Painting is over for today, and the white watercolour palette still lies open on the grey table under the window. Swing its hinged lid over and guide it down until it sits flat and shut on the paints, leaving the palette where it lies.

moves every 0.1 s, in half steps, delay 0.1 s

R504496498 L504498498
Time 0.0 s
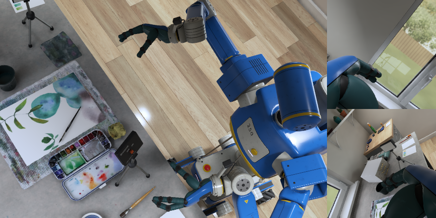C566 R510782427424521438448537577096t515488623i521606624m504606625e582815495 L540781312411516542543501590096t515512623i521394624m504394625e627823257

B500496503
B501487510
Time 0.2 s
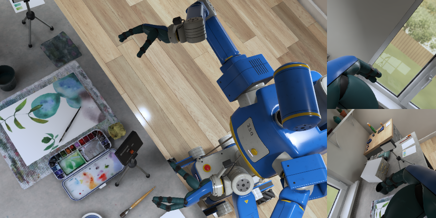C566 R510781427424522438448537577096t515488623i521606624m504606625e581815496 L540781311411516542543501590096t515512623i521394624m504394625e627823257

B503474520
B504460531
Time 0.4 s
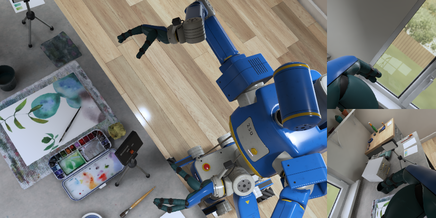C566 R508781425425522437446537576096t515488623i521606624m504606625e580815496 L541781310410516541541501591096t515512623i521394624m504394625e628823258

B506450539
R491506519 L491496519 B507442545
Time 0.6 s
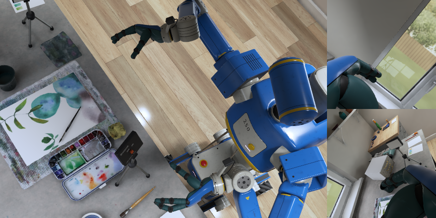C566 R500781425430522432442537572096t515488623i521606624m504606625e565816501 L539781313408516535535501594096t515512623i521394624m504394625e630823267

B508438548
B508436550
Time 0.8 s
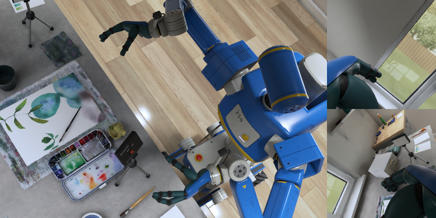C566 R489782427435521427437538568096t515488623i521606624m504606625e550816505 L537781318405516528529501596096t515512623i521394624m504394625e631823276

B508438549
B507442546
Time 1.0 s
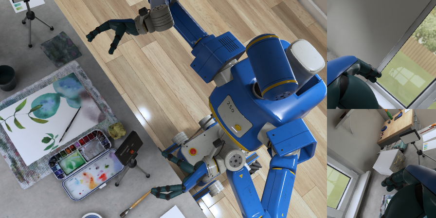C566 R482782426439521424433538564096t515488623i521606624m504606625e542816507 L535781320404516523523501597096t515512623i521394624m504394625e632823281

B506450540
B505459532
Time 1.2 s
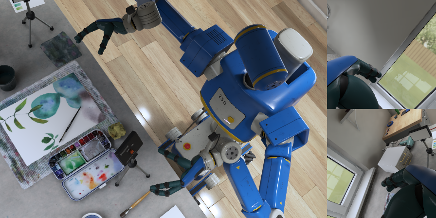C566 R473782425444522420429538560096t515488623i521606624m504606625e528815509 L534781322403516517517501599096t515512623i521394624m504394625e633823290

B503471523
B501485512
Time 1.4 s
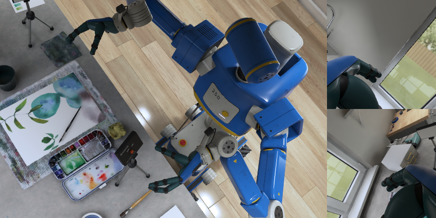C566 R467782424447522418427538557096t515488623i521606624m504606625e517815510 L532781323402517512513501599096t515512623i521394624m504394625e634823296

hold
hold
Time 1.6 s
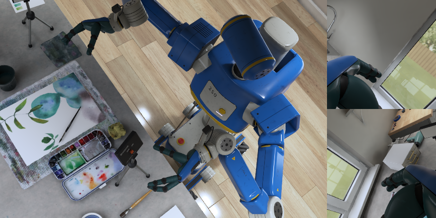C566 R466782423449521417426538556096t515488623i521606624m504606625e513814510 L532781323402516511511501599096t515512623i521394624m504394625e635823299

hold
hold
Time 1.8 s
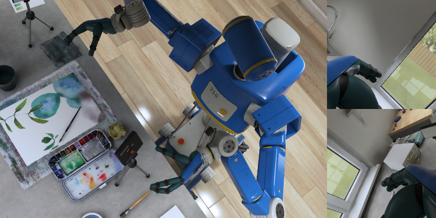C566 R468781421448521417426537556096t515488623i521606624m504606625e513814510 L534781322402516511511501599096t515512623i521394624m504394625e635823299

hold
hold
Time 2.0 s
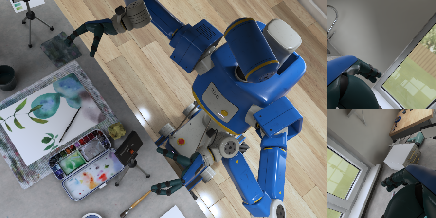C566 R468781421448522417426537556096t515488623i521606624m504606625e513814510 L534781322402516511511501599096t515512623i521394624m504394625e634823299

hold
hold
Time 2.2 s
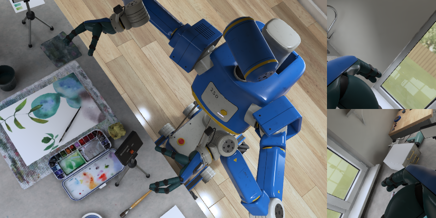C566 R467782422448521417426538556096t515488623i521606624m504606625e513815510 L532781323402516511512501599096t515512623i521394624m504394625e634823299

hold
hold
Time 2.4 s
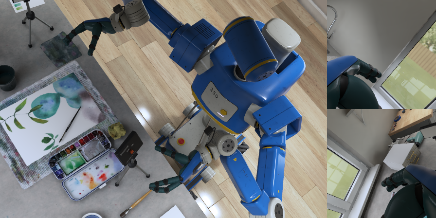C566 R467782422448521417426538556096t515488623i521606624m504606625e513815510 L533781323402516511511501599096t515512623i521394624m504394625e633823299

Ri499500500m500491500
Ri497500500m500470494
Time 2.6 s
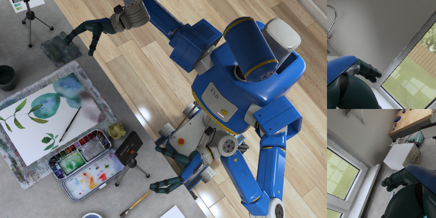C566 R467782422448522417426538556096t515488623i521606624m504606625e513815510 L533781323402516511512501599096t515512623i521394624m504394625e634823299

Ri495500500m501447474
Ri495500500m502449453
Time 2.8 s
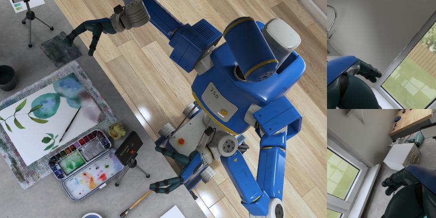C566 R467782422448521417426538556092t515488623i519606624m504585623e513815510 L533781323402516511512501599096t515512623i521394624m504394625e634823299

Rm502470457
Rm501490475
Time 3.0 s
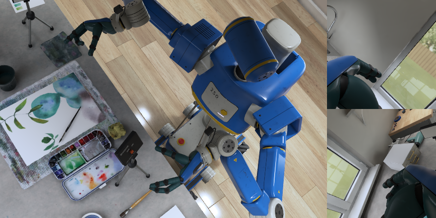C566 R467782422448521417426538556073t515488623i516605624m505548590e513815510 L533781323402516511512501599096t515512623i521394624m504394625e634823299

Rm501499492
Rm500499498
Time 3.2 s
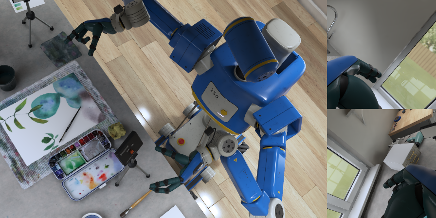C566 R467782422448521417426538556072t515488623i515605624m506544575e513815510 L533781323402516511512501599096t515512623i521394624m504394625e634823299

Rm500500499
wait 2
R501514484489502490500t500503501i500494501
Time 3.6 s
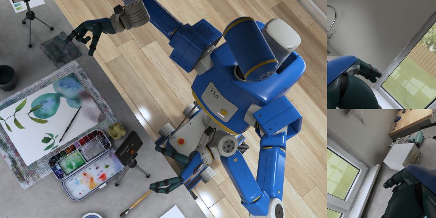C566 R467782422448522417426538556072t515488623i515605624m506544575e513815510 L533781323402516511512501599096t515512623i521394624m504394625e634823299

R502534466478502477500t500512502i500483502
R502552446469504466500t500511501i500484501
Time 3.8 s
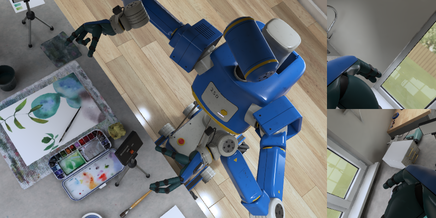C566 R467784420449520416428543554068t515489623i515601625m506544575e513815510 L533781323402516511512501599096t515512623i521394624m504394625e634823299

R502564433463508458500t500513500i500487500
R502570428460510452500t500509500i500489500e491478480
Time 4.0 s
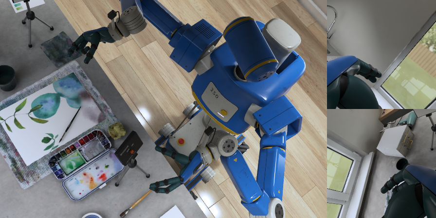C566 R466789414450517415435558550053t515499625i515589625m506544575e513814509 L533781323402516511511501599096t515512623i521394624m504394625e634823299

R505572429461512448500t500511500i500487500e472504462
R507574429462514447500t500513500i500488500e453536440
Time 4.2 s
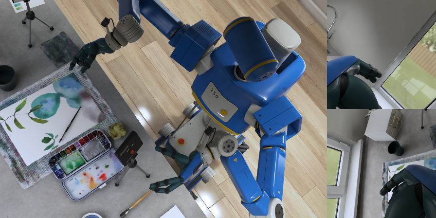C566 R466797407449513415448574543044t515505625i515583625m506544575e512811508 L533781323402516511511501599096t515512623i521394624m504394625e633823299

R509572428467518447500i500488500
R512574426469520446500t500510500i500490500
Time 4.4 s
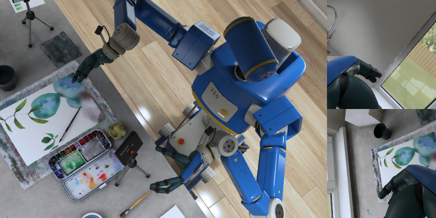C566 R466806398445512417470589533029t515514625i515573625m506544575e505816499 L533781323402516511511501599096t515512623i521394624m504394625e633823299

R513570428471522445500t500509500i500495500
R514570430473524446500t500510500i500496500
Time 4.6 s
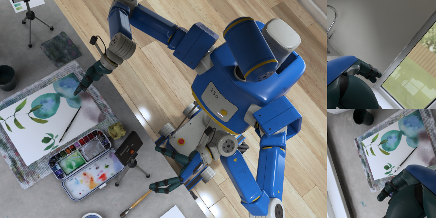C566 R467812393443513419484595526024t515517625i515569625m506544575e503819495 L533781323402516511511501599096t515512623i521394624m504394625e633823299

R516570429475528445500t500502499i500496499
R519570430477530445500t501512497i502484496m500500498
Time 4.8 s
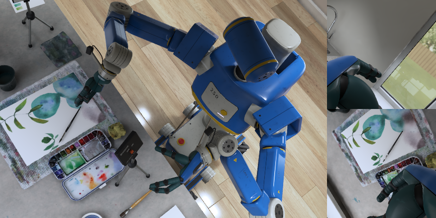C566 R468819386438516423504598518017t515523625i515567625m506544574e499825488 L533781323402516511511501599096t515512623i521394624m504394625e633823299

R519568430477532445500t500503499i500497499m500500499
R521570431478534442500t501514497i502489497m500500498
